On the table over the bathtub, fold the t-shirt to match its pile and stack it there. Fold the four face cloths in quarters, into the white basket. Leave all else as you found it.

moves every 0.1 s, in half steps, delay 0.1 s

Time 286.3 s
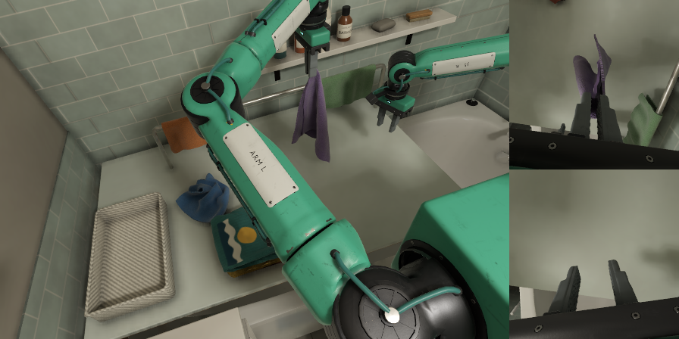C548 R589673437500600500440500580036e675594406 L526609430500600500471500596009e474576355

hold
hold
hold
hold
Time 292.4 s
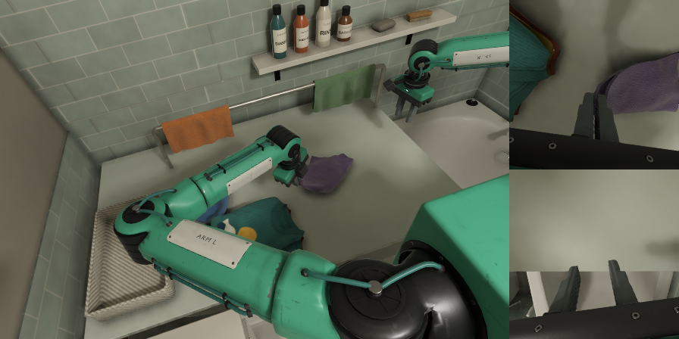C548 R605670444500600500454500589036e686593402 L512679393516597520559475577004e437615317

R481498498500496500500
R461500500500492500500
R438504500500486500500
R425508501500482500500
R419510498500480500500
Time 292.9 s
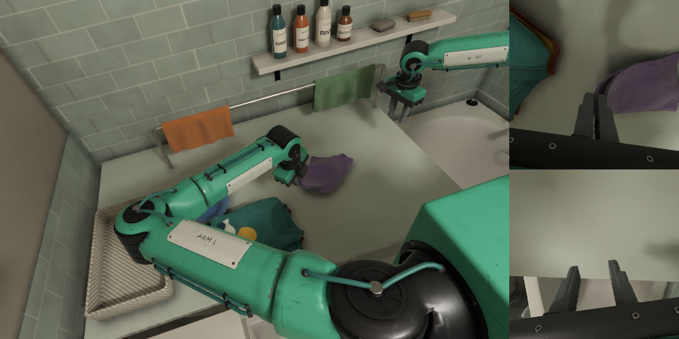C548 R595671445500600500447500585036e675595406 L512679394516597520559475577004e438615317

R420512496501480498500e418504520
R420514496502480501500
R420516496502478501500
R422520493500478500500
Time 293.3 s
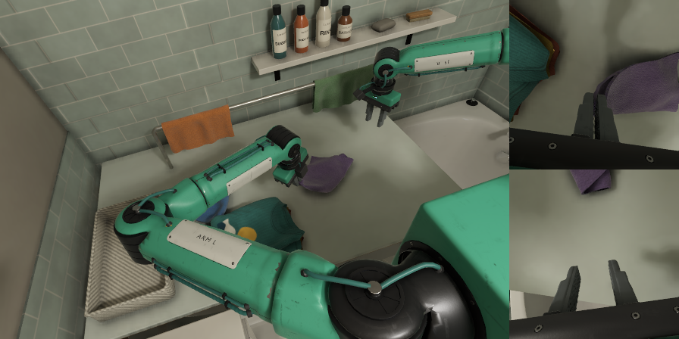C548 R577674445500600500435500576036e659596409 L512679393516597520559475577004e437615317

R423520491500478500500
R425522490500476500500
R425524490499472497500
R428530489499472497500
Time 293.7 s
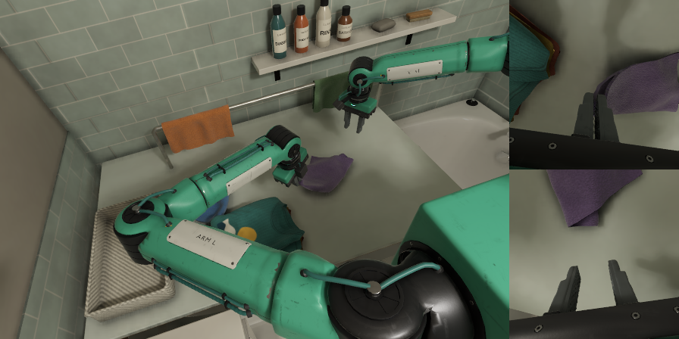C548 R560679444501600499422501563036e642601410 L512679393516597520559475577004e437615317

R428534489499472497500
R433538489499472497500
R433540487500472496500
R436542486500472496500
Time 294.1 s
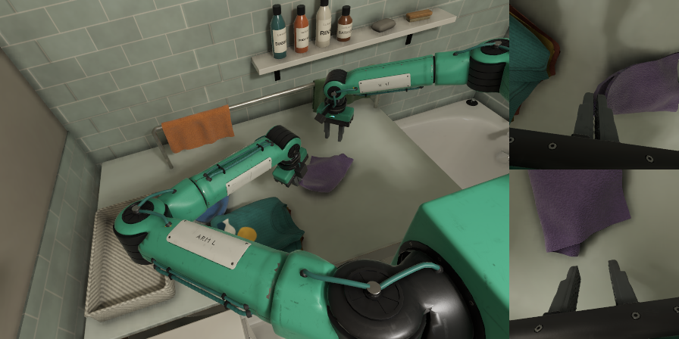C548 R545688442504600498411504545036e624608408 L511679393516597520559475577004e437615317

R440540486499474497500
R455534488499480497500
R471524491500486500500
R487510494
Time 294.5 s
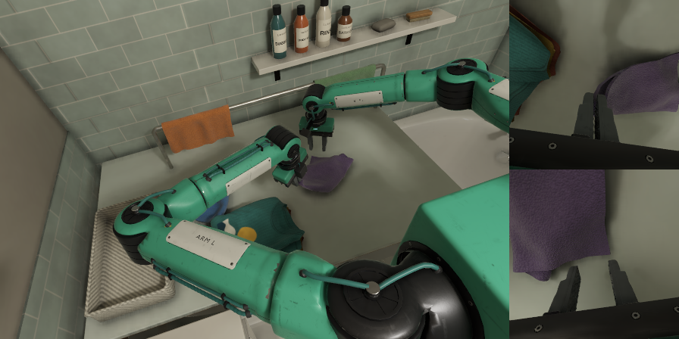C548 R532696439507600498404508528036e610614403 L511679393516597520559475577004e437615317

hold
R503498499500500500500
hold
hold
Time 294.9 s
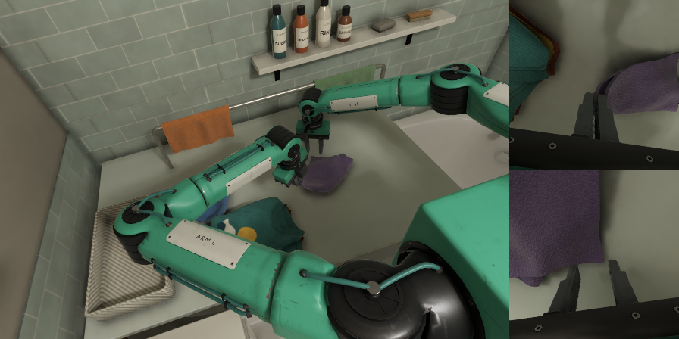C548 R531697439507600498404507527036e609615403 L512679393516597520559475577004e437615317

hold
hold
R505496498
R507496499
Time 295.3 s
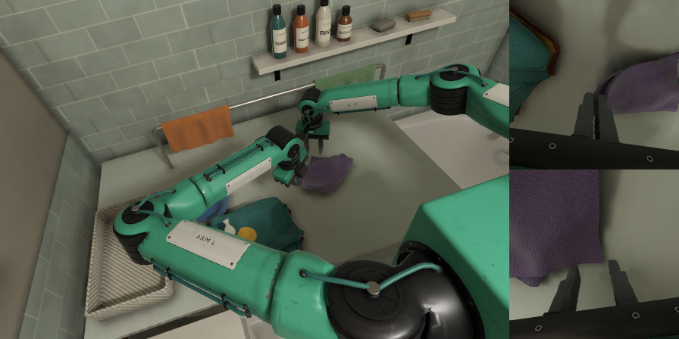C548 R531697439507600498404507527036e610614403 L511679393516597520559475577004e437615317

hold
hold
hold
R502504496
R503510495
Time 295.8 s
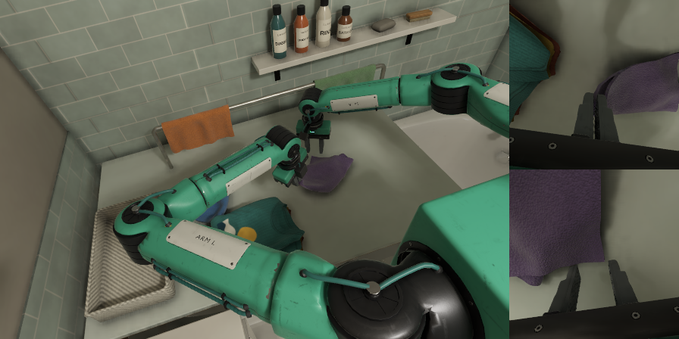C548 R532697439507600498404507527036e610615403 L511679393516597520559475577004e437615317

R503518493
R503522493
R503524493
R503522493
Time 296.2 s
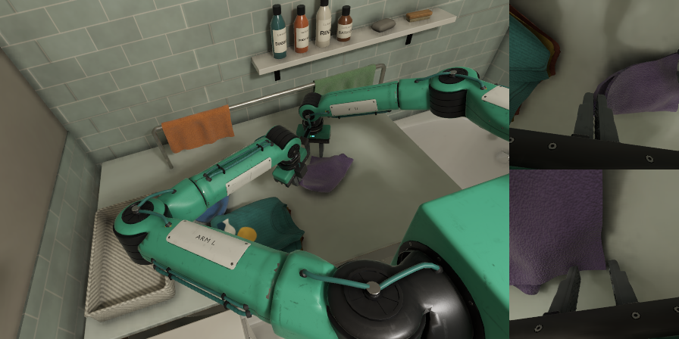C548 R532703438507600498404507527036e609617402 L511679393516597520559475577004e437615317

R503518493
R503512495
R503504497502498501500
hold
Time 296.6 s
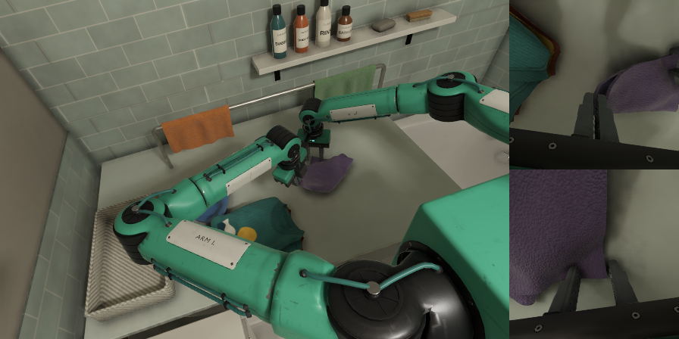C548 R532705437507600498404507526036e609619402 L511679393516597520559475577004e437615317

R503498499500500500500
hold
hold
hold
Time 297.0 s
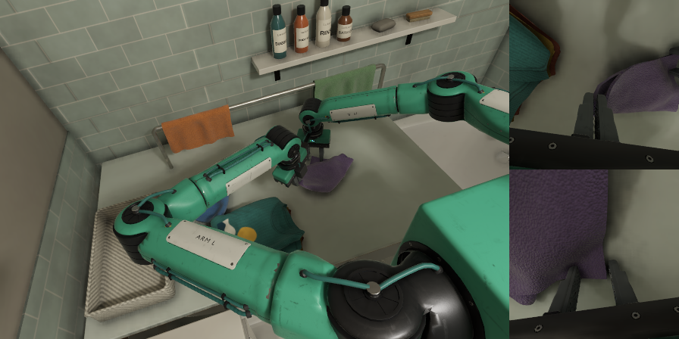C548 R532705437507600498404507526036e609619402 L511679393516597520559475577004e437615317

R503500497
R503502497
hold
R503500499500500500495
R505502498
R508502497502500501494
R511502496
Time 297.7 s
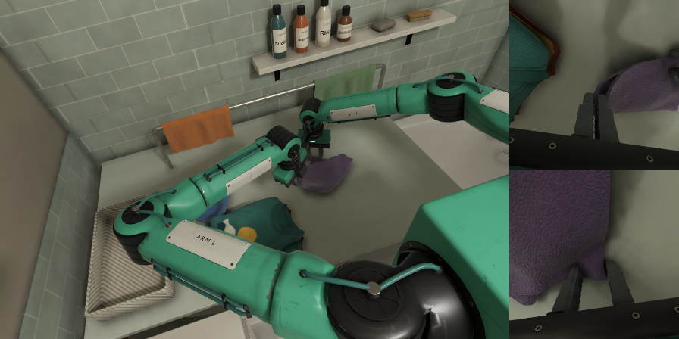C548 R533705437507600499404507526025e610619402 L511679393516597520559475577004e437615317

R511502496500500500494
R511502496
R508502497500500500494
R510502498
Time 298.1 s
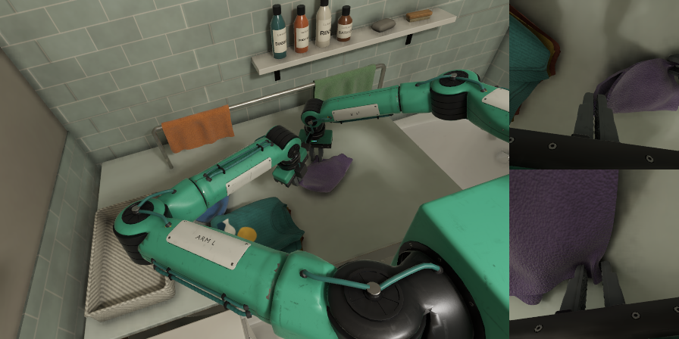C548 R534705436507600498404508526013e611619403 L511679393516597520559475577004e437615317

R511502496499500502496
R511502496
R511502496
hold
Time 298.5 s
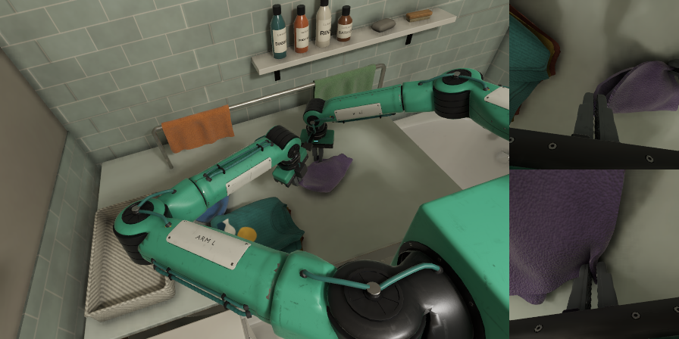C548 R535705436507600498404507526008e613618404 L511679393516597520559475577004e437615317

hold
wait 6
R503504499
hold
hold
